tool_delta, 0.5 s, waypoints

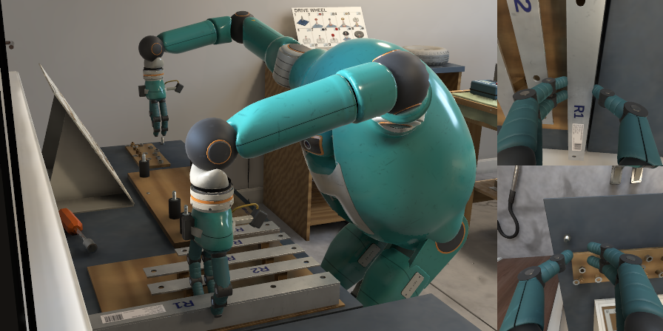R -260 455 1788, 5 100 -4, 37 -5 -93, 20, tips 0 -19 145, 12 19 147, -12 18 146. L -50 461 820, -2 100 3, 36 4 -93, 33, tips 0 25 145, 12 -24 146, -12 -24 146. Base. Camera 504, 0 30 95, 100 -1 0

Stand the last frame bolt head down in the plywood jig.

R508477510501500501501t500500500i500501500m500500500 L500500500500500500485t500483494i500513497m500511496 B500500500
